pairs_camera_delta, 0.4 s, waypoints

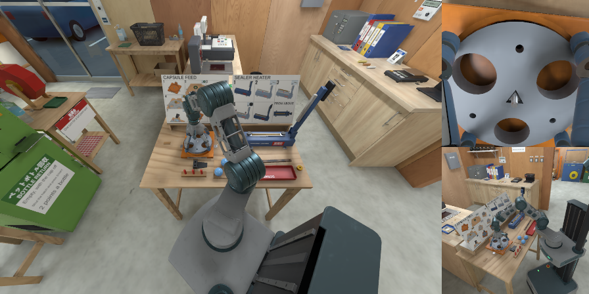R -147 -36 937, 0 64 77, -77 -49 41, 160, tips 0 -96 156, 95 0 156, 0 95 156, -96 0 156. Base. Head -52 50. Camera 745, 0 -64 -77

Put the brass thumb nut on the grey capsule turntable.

position x=+0 y=+0 z=+1 rotation rx=+0.2 ry=-0.2 rz=-0.3 thumb thumb_x=+0 thumb_y=-5 thumb_z=-3 index index_x=+5 index_y=+0 index_z=-3 middle middle_x=+0 middle_y=+5 middle_z=-2 ring ring_x=-5 ring_y=+0 ring_z=-3 | base forward=+0 left=+0 turn_left=+0.0 | head pan=+0.1 tilt=+0.0
